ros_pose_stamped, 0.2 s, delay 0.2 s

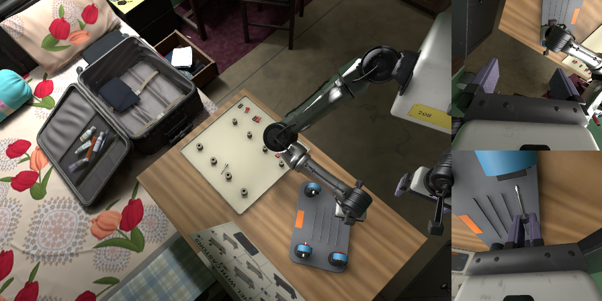R 373 -134 78, 0 0 -100, -26 96 0, 12. L 369 -18 465, 0 0 -100, 0 -100 0, 94. Base. Camera 753 -222 1299, -31 -33 -89, -48 87 -15
right_pose: {position: {x: 0.3731, y: -0.1342, z: 0.0781}, orientation: {x: -0.133, y: 0.991, z: 0.000, w: 0.000}}
right_gripper: {position: 0.0125}
left_pose: {position: {x: 0.3686, y: -0.0176, z: 0.4654}, orientation: {x: 1.000, y: 0.000, z: 0.000, w: 0.000}}
left_gripper: {position: 0.0940}
base: {forward: 0.0000, left: 0.0000, turn_left: 0.000}

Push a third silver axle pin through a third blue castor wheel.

right_pose: {position: {x: 0.3466, y: -0.1429, z: 0.0773}, orientation: {x: -0.129, y: 0.992, z: 0.000, w: 0.000}}
right_gripper: {position: 0.0005}
base: {forward: 0.0000, left: 0.0001, turn_left: 0.000}
